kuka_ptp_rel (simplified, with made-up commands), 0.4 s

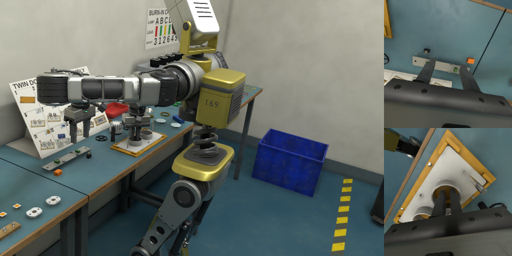R joints 53 34 -84 118 -124 91 -57, 314 -86 26, 1 0 -100, 64 77 1, 10. L joints 91 50 -104 118 -96 78 -113, 380 186 122, 1 0 -100, 2 100 0, 54. Torso joints 440. Base. Camera -421 1150 713, 33 -86 -38, -90 -41 13

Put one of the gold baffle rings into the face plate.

R: PTP_REL {A1 4.76, A2 0.05, A3 4.22, A4 4.86, A5 7.03, A6 6.01, A7 2.64}
R: GRIP(9.3)
L: PTP_REL {A1 -0.04, A2 0.03, A3 -0.01, A4 -0.10, A5 0.01, A6 -0.05, A7 -0.12}
